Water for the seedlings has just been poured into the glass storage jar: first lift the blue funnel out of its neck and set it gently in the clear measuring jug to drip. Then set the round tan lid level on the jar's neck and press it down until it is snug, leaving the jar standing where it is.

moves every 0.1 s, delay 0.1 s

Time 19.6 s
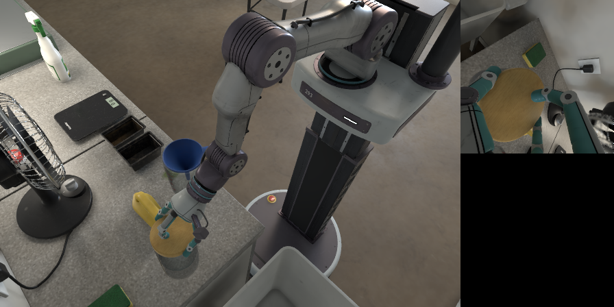C553 R465670319442566453419457540069t500441622i498499611m446531622e510578356

hold
R499500501500500500500
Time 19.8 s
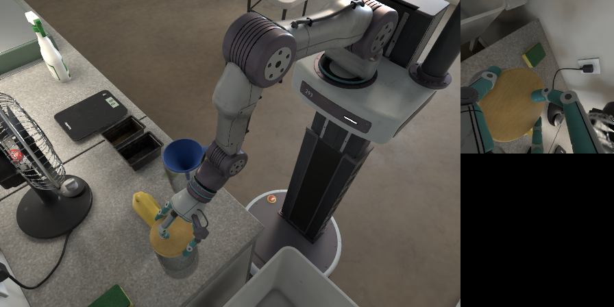C553 R465670319442566452419457540069t500441622i498499611m446531622e510578356

hold
hold
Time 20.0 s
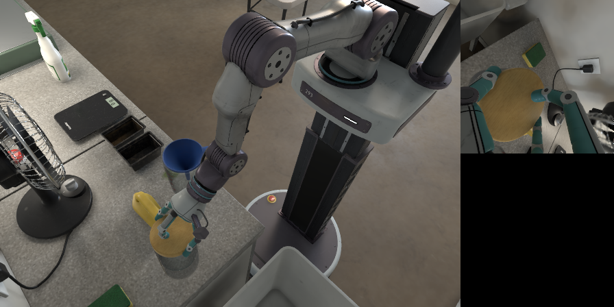C553 R465670319442566453419457540069t500441622i498499611m446531622e510578356

hold
R500500502t500524502m535480500
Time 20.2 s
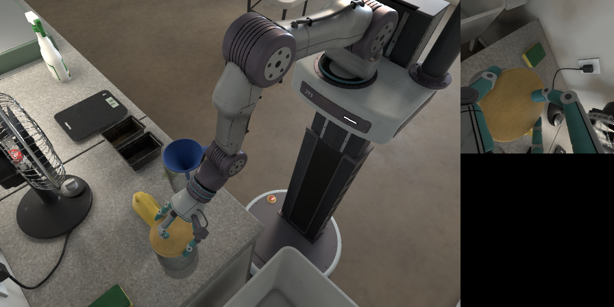C553 R465670319442566453419457540069t500441622i498499611m446531622e510578357

R501501502499500500500t500508502m512493503
Rt500499500i501501500m499500500
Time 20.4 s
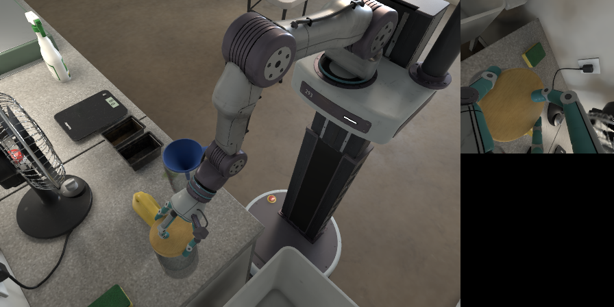C553 R465670319441566453419457540069t500441622i498499611m445531622e510578357

Rt500496500i503502501m497501500
Rt500495499i505503501m496502500
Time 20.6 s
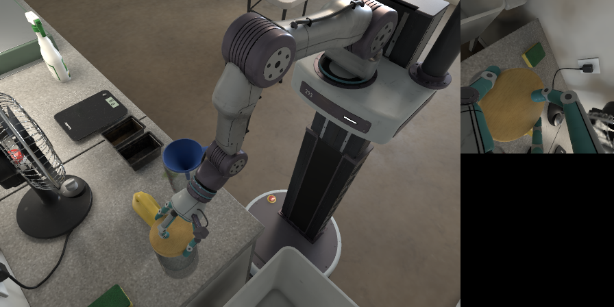C553 R465670319441566452419457540071t500440622i499499611m444532621e510578357

Rt500488499i530517510m488507496
Rt500482494i552530513m479512488
